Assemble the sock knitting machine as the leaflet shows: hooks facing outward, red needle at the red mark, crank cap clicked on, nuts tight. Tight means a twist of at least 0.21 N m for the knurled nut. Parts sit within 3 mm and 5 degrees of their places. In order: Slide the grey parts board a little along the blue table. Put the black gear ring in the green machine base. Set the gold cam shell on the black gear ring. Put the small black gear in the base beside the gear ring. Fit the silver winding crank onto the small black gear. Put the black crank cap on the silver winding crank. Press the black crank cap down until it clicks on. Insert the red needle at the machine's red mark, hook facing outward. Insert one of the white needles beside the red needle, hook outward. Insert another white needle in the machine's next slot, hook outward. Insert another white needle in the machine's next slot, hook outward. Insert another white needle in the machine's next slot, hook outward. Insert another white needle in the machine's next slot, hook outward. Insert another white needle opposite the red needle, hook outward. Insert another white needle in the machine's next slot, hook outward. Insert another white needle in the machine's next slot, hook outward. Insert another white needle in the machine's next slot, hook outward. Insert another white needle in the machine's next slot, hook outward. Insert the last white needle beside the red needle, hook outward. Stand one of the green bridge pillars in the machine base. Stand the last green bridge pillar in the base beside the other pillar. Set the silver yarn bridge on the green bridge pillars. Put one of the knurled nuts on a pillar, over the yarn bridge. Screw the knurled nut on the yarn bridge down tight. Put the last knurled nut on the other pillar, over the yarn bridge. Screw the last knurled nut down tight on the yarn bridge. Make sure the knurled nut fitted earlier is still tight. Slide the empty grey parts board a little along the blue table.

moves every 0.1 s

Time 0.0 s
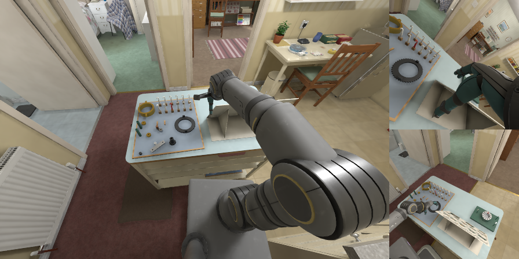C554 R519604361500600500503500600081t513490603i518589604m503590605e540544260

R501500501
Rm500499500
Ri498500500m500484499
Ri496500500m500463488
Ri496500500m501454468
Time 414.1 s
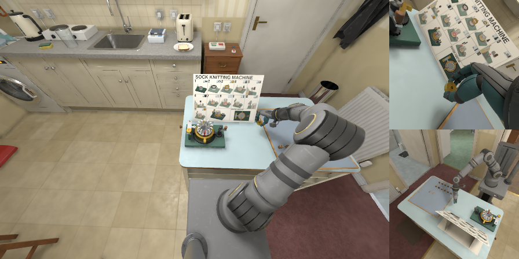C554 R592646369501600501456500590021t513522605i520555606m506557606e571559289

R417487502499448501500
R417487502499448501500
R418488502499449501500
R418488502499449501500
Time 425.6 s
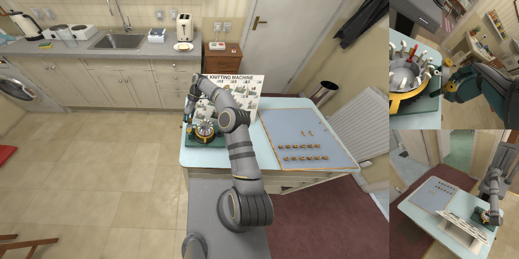C554 R494643372500600500439500421024t512522605i520558606m505558606e535587323

R501499500500547500500t502511497i499495499m500495498
R501499499500561500500t502514496i499493498m500494498
R501498499500568500500e525442461
R501499499500571501500t502514496i499493498
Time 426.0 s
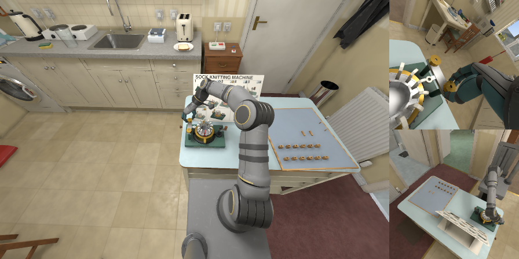C554 R493643372501600500403501474021t512523604i520557605m506555605e544572315

R501499499500572501500
R501499498500572500500
R501499498500570500500
R500499498500565500500
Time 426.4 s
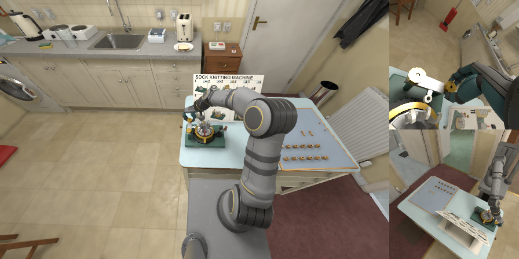C554 R494643372501600499414501551021t510523604i520557605m506556605e543557301

R500499499501558500500t505514497
R500499499501553500500
R499499499501548500500
R499499499501545501500e451498473
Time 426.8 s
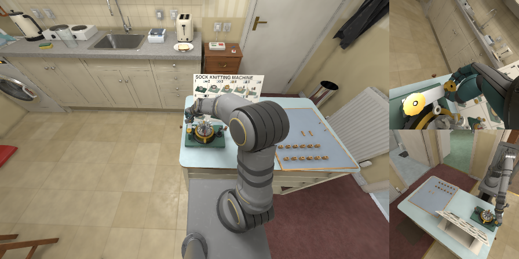C554 R494643372501600499457501590021t511524604i520557605m506556605e531551290

R498499500501543500500e451503475
R498500500501547500500
R498499501501553499500
R498498501501559499500
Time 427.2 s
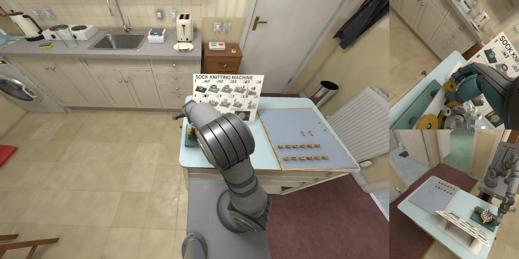C554 R494643371499600498510502600021t511524604i520558605m506556605e515553283

R498498502502565498500
R498498502502568498500
R498498502502570498500
R498498502501571499500
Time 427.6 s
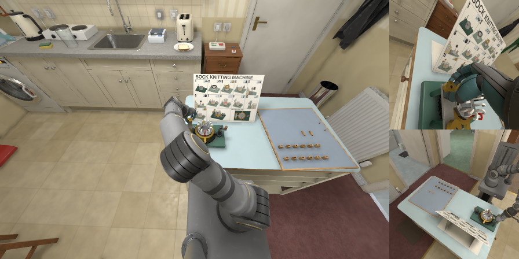C554 R494643372499600499575501566021t511523605i520557605m506556605e496566281

R499499502501571499500t506515496
R499499502500571499500
R499499502500570499500
R500500502500558499500
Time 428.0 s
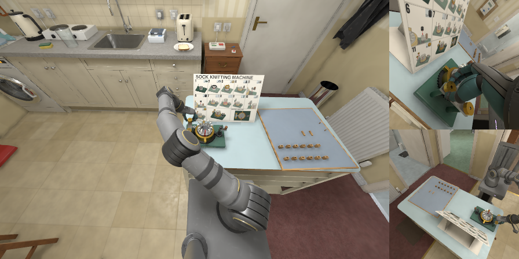C554 R494643372499600501600501492021t512523605i520557605m505557605e491582295

R501500501499537499500
hold
hold
R501499500500502500500
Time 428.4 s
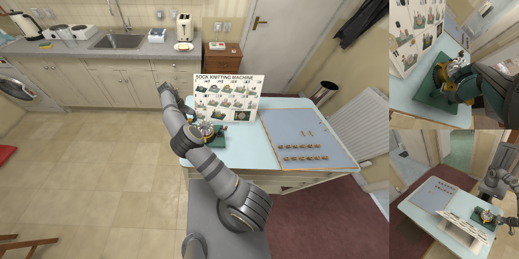C554 R494643372500600500595500470021t513523605i520557605m505557605e495589304

hold
hold
R501500501500492500500t503510497i499495499m499495499
R501500501500482500500t501503500i500498500m500498500
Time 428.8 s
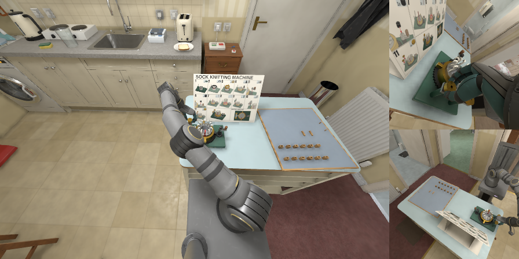C554 R494643372500600500596500473021t513523605i520557605m505557605e495589304

R501499501500464500500t500499500i500501500m500501500
R501499501500448500500t500499500i500501500m501502500
R501499500500436499500t500499500i500502500m500502500
R501499498500430499500t500498500i500503500m500502500
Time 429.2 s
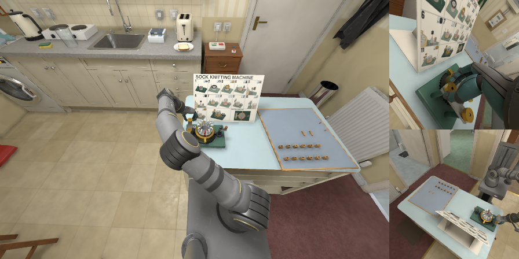C554 R494643372499600500596501528026t513520605i520559605m505560606e491579291

R501499498500429499500t500497500i500503500m500503500
R501500498500428499500i500501500m500501500
R500500498500429500500
R500501498500430500500i500499500
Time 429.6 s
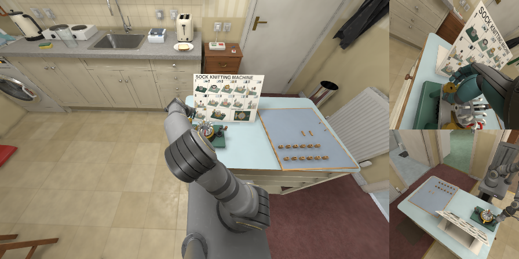C554 R494643372500600499547501588030t514518605i520561605m505561606e499563280

R500500499500437501500t499499500
R500499499501444501500
R500498500501450501500i500501500e558480519
R501497501501454501500
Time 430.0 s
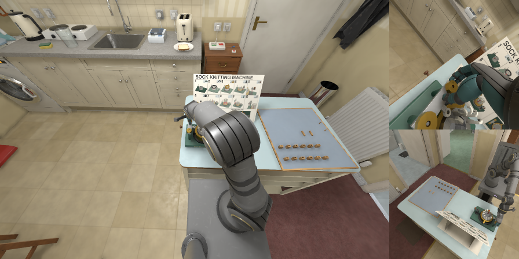C554 R494644371501600498486502599031t513517605i520561605m505561606e517553284

R501496502501457501500e553494522
R502495502501459501500e549499522
R501496502501455501500t500500499e546504524
R500496502501447501500
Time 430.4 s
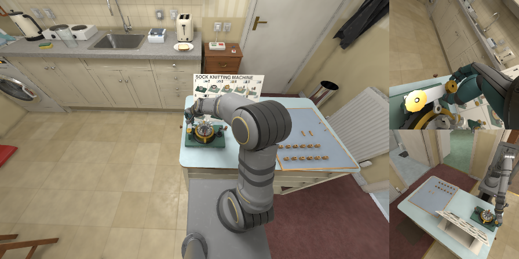C554 R494644371502600499442502581031t513517605i520561605m505561606e533551291

R499496502500439502500
R499496503500433503500
R500496503500430503500
R501497502499429503500
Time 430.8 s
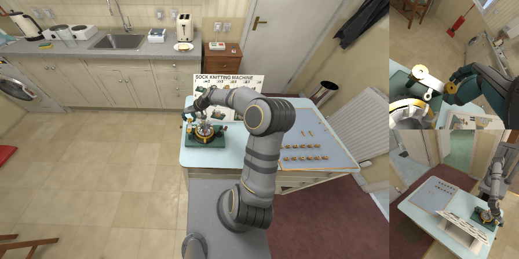C554 R493643372501600501402501521031t513517604i520561605m505561606e544559303

R502498502499429502500
R503500501499429501500
R503501501499438501500
R503501500499459500500
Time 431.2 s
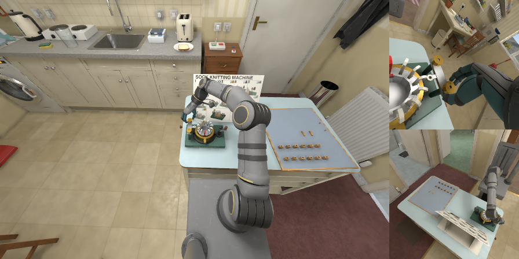C554 R494643372500600501415500448031t513517604i520561605m505561606e544574317

R502500500499479500500
hold
hold
hold
R501499500500502500500t500501500i500499500m500497499
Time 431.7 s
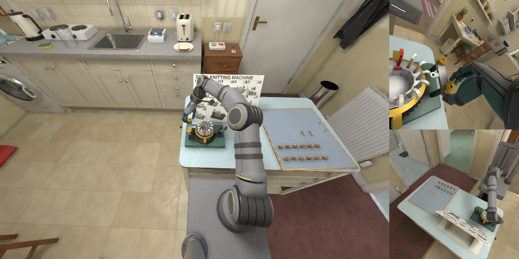C554 R494643372500600500421500438031t513517604i520561605m505561606e541579320

R501499500500504500500t500504500i500495500m500494499
R501499500500507500500
R501500500500511500500t500504500i500495500m500498500
R501500500500528500500t500503500i500501500m500501500
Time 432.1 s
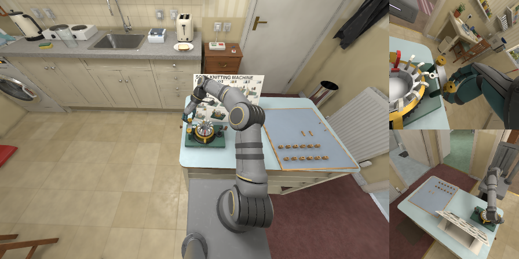C554 R494643372500600500417500444024t513520604i521558606m505557605e542578319

R501500500500547500500t500501500i499498500m500499500
R501499499500562500500t500505499i499496499m500496499
R501499498500568500500t501510498i499492498m500494498
R502499498500570500500t502512497m500494498
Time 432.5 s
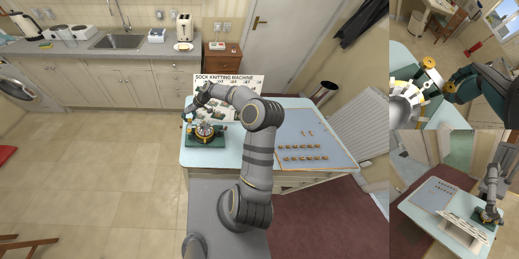C554 R493643372500600500400500499022t511521604i520556605m505555605e546565309

R502499498500570500500t504514496i499493498
R502500498500566500500t504514497
R501500498501560500500m500495498
R500500498501554500500t505512497
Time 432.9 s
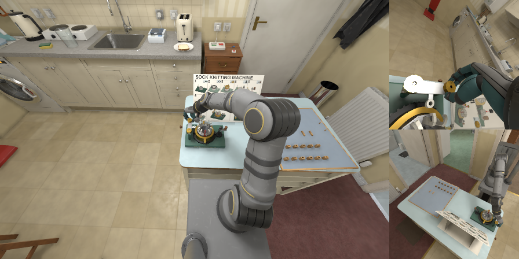C554 R494643372501600499426501567020t511523604i520556605m505555605e540554296

R500500498501548500500
R499500499501544501500
R498500499500542501500e450501475
R498500499500544500500e447507475
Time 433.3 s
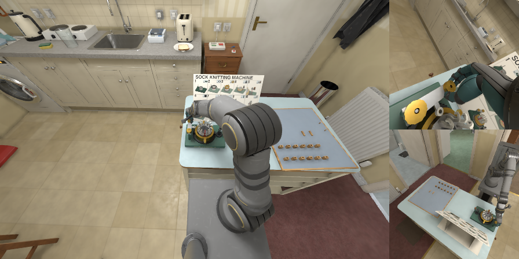C554 R494643372500600499470501595021t512523604i520557605m506555604e525551287

R498500500500549499500
R498499500501555498500
R498498500502562498500
R498498501502567498500
